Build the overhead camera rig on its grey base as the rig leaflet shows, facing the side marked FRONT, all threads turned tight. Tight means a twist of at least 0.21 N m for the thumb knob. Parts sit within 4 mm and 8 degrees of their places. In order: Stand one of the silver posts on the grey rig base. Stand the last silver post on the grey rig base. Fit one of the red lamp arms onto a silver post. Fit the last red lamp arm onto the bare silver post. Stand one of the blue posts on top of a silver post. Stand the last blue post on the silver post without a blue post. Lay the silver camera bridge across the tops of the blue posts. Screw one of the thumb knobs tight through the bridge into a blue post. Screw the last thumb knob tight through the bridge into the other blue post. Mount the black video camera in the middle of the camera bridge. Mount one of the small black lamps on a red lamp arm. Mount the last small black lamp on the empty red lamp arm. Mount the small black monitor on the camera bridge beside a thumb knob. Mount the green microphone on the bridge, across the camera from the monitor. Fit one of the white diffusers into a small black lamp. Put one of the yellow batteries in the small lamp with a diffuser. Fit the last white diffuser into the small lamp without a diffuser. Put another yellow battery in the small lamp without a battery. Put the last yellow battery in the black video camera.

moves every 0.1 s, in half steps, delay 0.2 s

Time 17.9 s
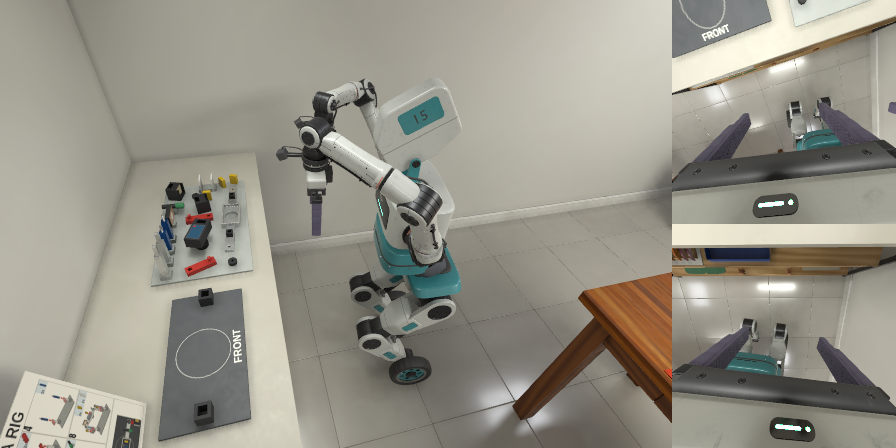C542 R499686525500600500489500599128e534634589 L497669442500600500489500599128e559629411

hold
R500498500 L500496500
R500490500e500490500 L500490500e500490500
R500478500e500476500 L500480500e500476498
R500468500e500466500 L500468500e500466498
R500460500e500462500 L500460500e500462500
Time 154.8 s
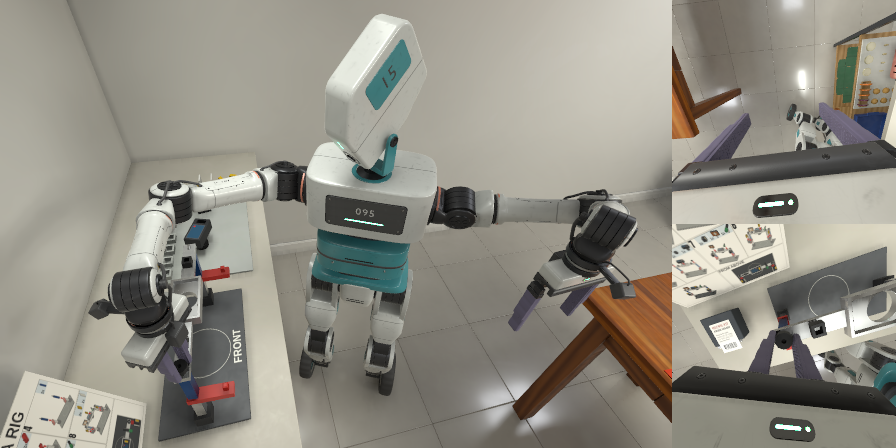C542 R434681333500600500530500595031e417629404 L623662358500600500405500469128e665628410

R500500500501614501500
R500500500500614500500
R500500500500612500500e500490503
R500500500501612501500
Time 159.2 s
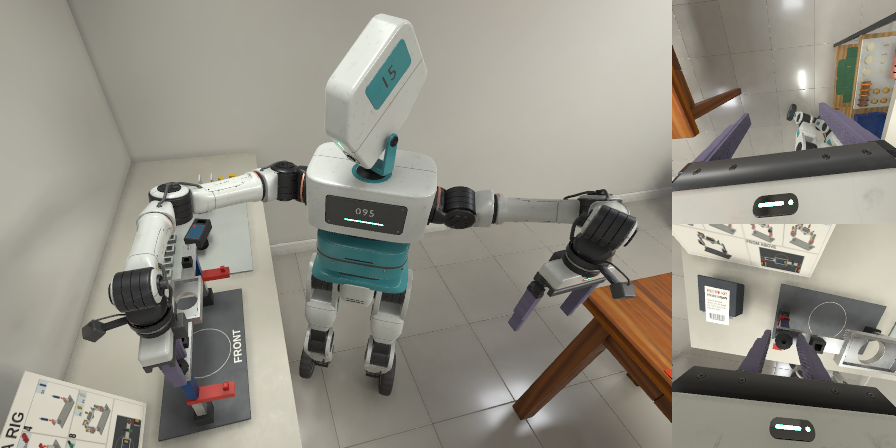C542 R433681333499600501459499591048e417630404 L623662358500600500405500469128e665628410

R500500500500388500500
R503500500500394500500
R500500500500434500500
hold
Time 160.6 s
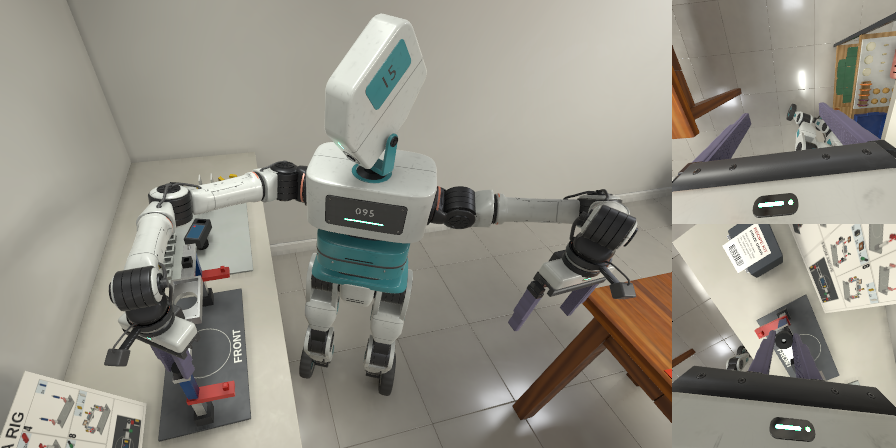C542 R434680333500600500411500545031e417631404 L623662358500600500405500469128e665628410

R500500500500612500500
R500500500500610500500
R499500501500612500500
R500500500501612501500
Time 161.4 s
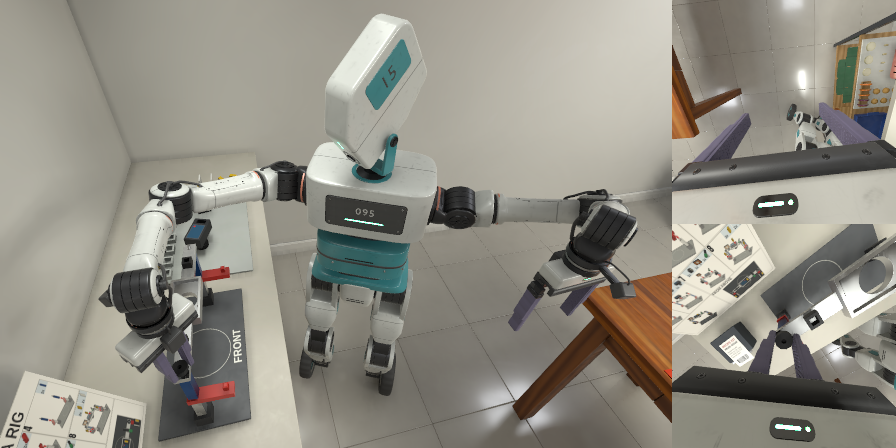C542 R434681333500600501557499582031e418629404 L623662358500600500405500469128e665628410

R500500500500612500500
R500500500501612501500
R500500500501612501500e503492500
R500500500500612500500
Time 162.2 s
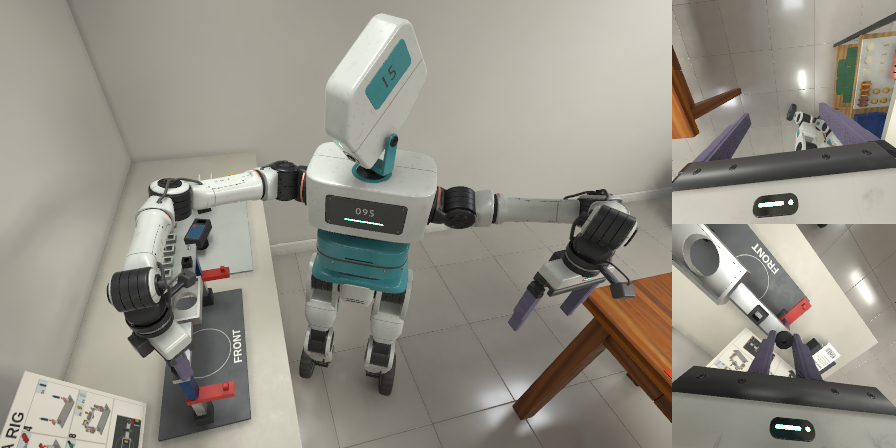C542 R434681333501600500573500432031e417627405 L623662358500600500405500469128e665628410

R500500500501610501500
R500500500501612501500
R499500501500614500500
R499500501500612500500
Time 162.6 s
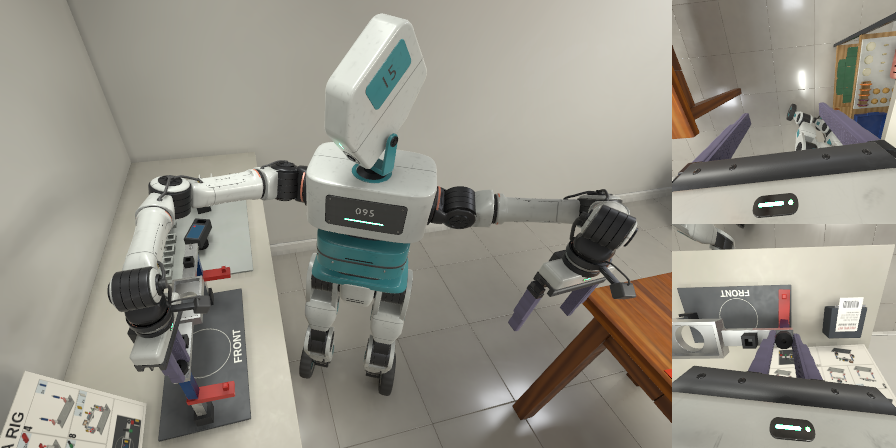C542 R434681333501600500498500400030e417626405 L623662358500600500405500469128e665628410

R499500501501606501500
R500500500501566501500
R500500500500524500500
hold
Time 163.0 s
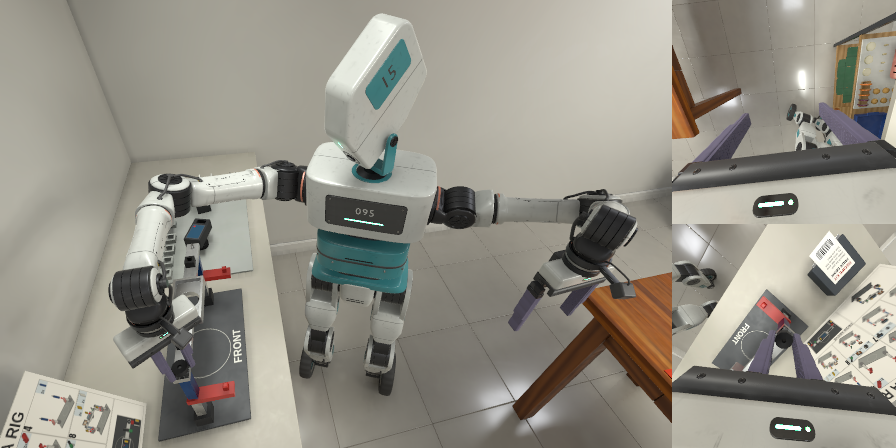C542 R434681333500600500428500431032e417625405 L623662358500600500405500469128e665628410

hold
R500500500500518500500e503492500
R500500500500532500500
R500500500500524500500
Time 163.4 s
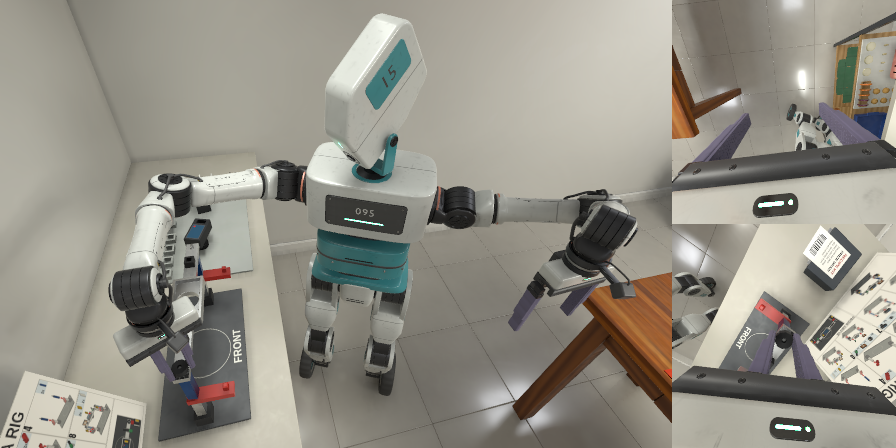C542 R434681333500600500424500435031e417625405 L623662358500600500405500469128e665628410

R500500500500510500490
hold
hold
hold
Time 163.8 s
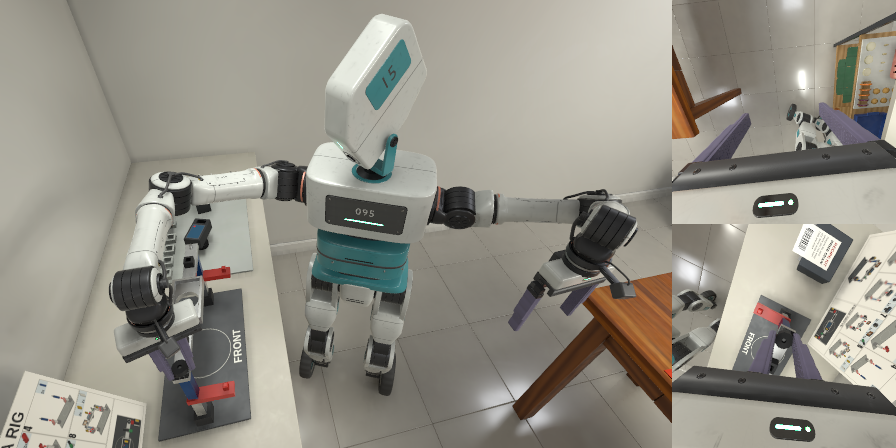C542 R434681333500600500415500447030e418624406 L623662358500600500405500469128e665628410

hold
R500500500500500500518
hold
hold
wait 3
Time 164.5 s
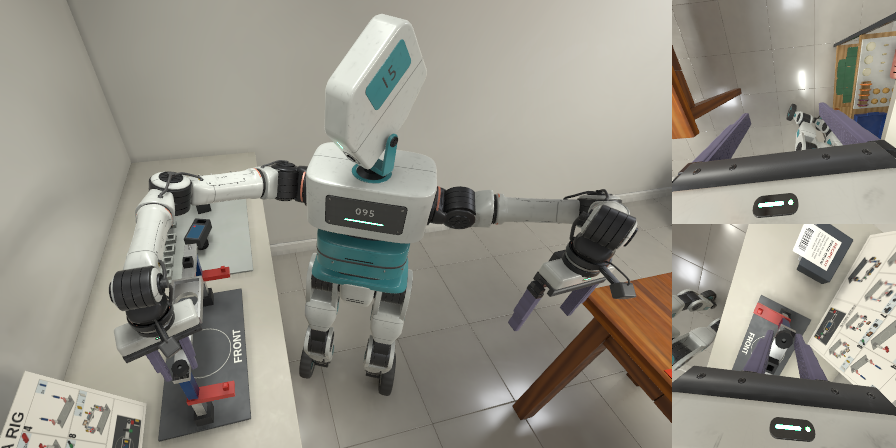C542 R434681333500600500415500447048e418624406 L623662358500600500405500469128e665628410

R500500500500476500500
R500500500500430500500
R500498500501400499500
R500500500501392499500
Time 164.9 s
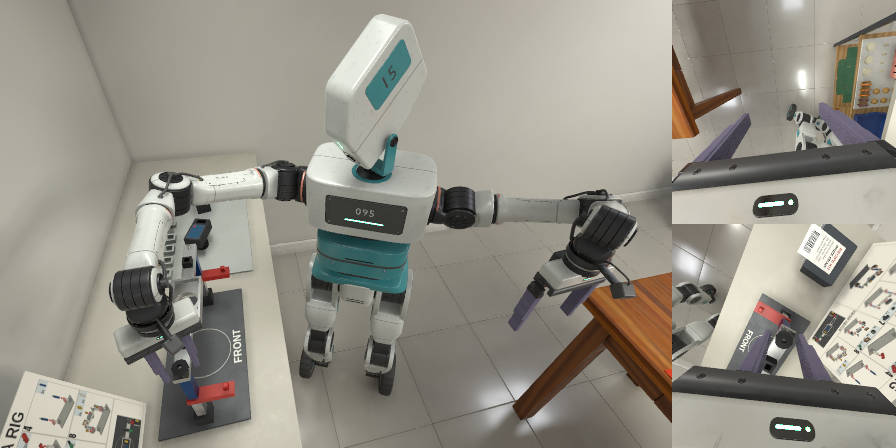C542 R434681333500600500424500435048e418624406 L623662358500600500405500469128e665628410

R500500500499392499500
R500500500499392499500
R500500500500390500500
R500500500499390501500e500498500
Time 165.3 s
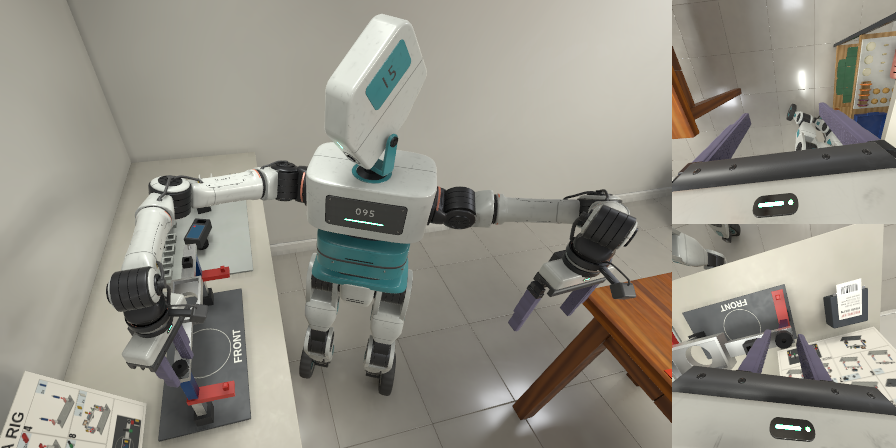C542 R434680333501600500497500400048e417626405 L623662358500600500405500469128e665628410

R500500500499392499475
R500500500499392499500
R500500500500416500500
R500500500500460500500
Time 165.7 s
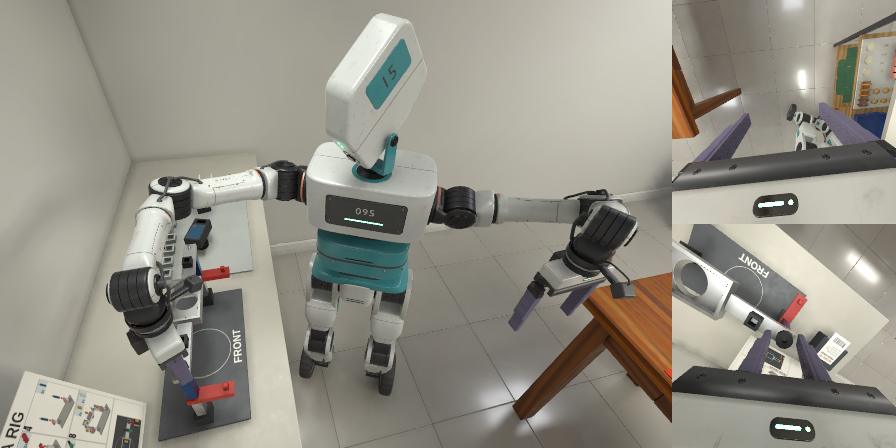C542 R434681333501600501572500431048e417626405 L623662358500600500405500469128e665628410

hold
hold
hold
R500500500500500500491
hold
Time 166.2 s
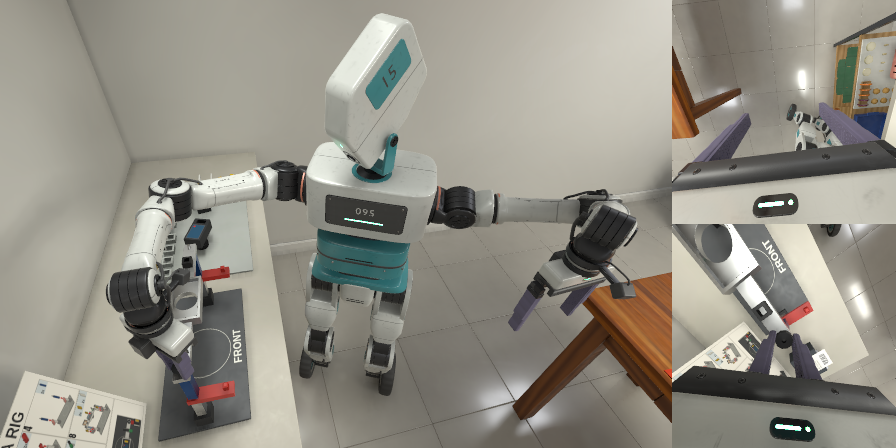C542 R434680333501600501588500453030e418627404 L623662358500600500405500469128e665628410

hold
R500500500500544500500
R500500500500588500500
R500500500500602500490
R500500500501604501490
R499500499501604501500
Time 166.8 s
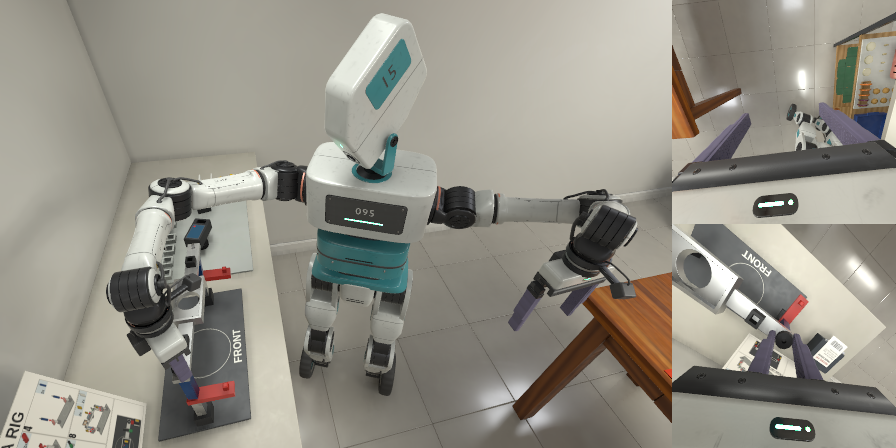C542 R434680333501600501562500422031e417627405 L623662358500600500405500469128e665628410

R499500499500604500500e500488506
R499500501500604500500
R499500501501604501500
R499500501501604501500
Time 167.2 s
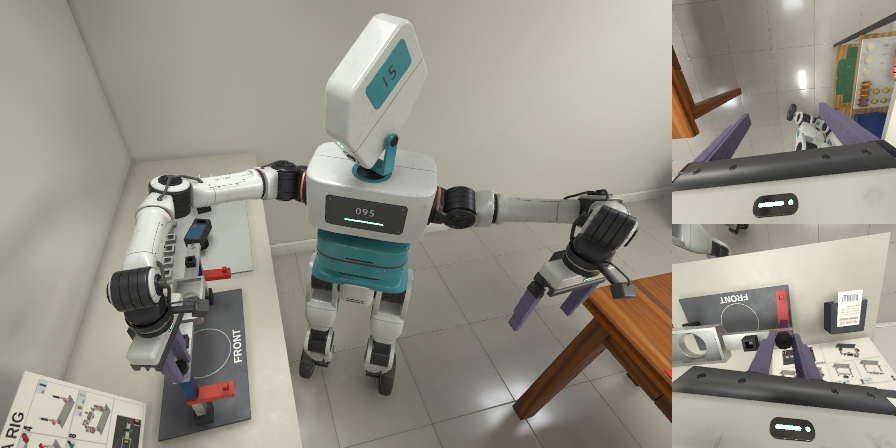C542 R434680333501600500489500401031e417625405 L623662358500600500405500469128e665628410

R500500500500596500500
R500500500500562500500
hold
hold
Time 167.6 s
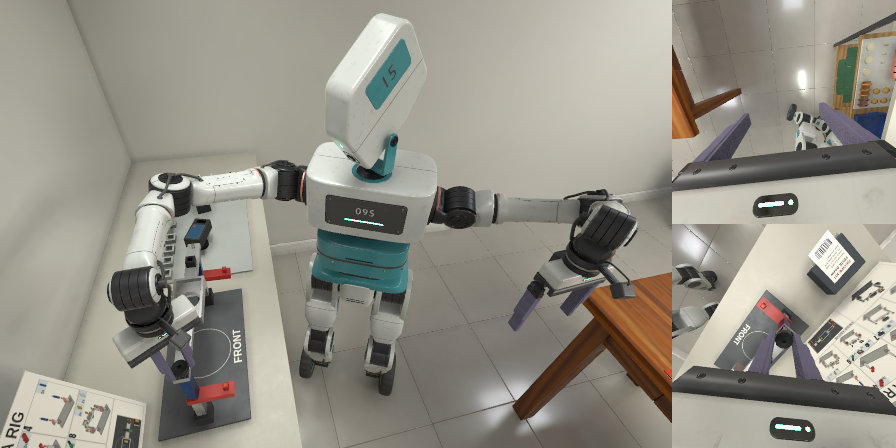C542 R434681333501600500427500432032e418624405 L623662358500600500405500469128e665628410

R500500500500502500500
hold
R500500500500502500517
hold
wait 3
